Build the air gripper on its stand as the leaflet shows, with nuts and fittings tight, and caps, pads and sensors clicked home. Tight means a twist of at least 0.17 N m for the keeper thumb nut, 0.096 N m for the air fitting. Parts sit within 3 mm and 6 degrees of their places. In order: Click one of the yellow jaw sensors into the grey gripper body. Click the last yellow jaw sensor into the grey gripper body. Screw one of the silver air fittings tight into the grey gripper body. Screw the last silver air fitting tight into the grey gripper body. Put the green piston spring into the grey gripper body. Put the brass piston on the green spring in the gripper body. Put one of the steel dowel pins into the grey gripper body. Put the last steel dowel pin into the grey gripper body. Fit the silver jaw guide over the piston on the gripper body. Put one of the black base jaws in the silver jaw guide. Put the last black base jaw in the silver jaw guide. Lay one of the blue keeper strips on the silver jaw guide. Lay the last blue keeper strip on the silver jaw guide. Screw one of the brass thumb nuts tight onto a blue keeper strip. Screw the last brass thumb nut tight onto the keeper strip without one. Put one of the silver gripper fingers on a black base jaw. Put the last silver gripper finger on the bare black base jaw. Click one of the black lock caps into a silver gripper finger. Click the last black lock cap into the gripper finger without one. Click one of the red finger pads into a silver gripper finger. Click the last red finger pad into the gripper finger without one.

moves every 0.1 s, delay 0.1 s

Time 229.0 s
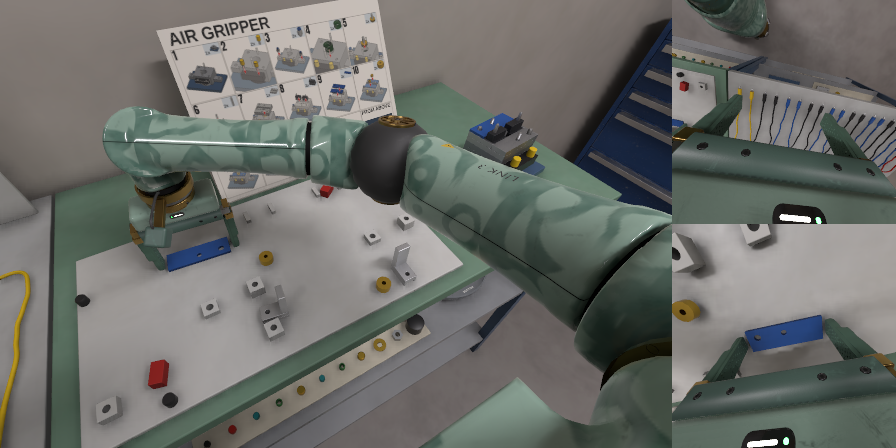C549 R444613333500600500408500460102e516557324 L389552223500600501412500452110e419479159 E471549

R500500500500500500460
R501500500500500500490
R502499500500500500490
R508492502500499500490
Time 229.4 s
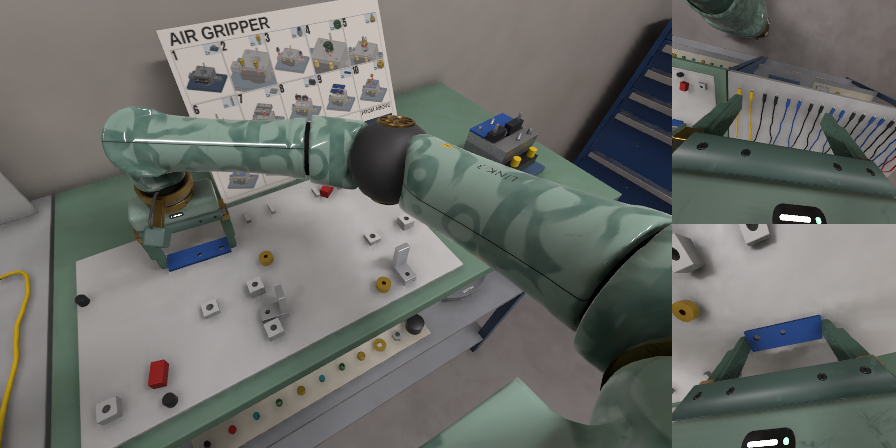C549 R444613333500600500408500460099e516557324 L389552223500600501412500452110e419479159 E471549

R517485506
R531483511500499500500
R544485515500498500500e542497519
R550486518e548498518
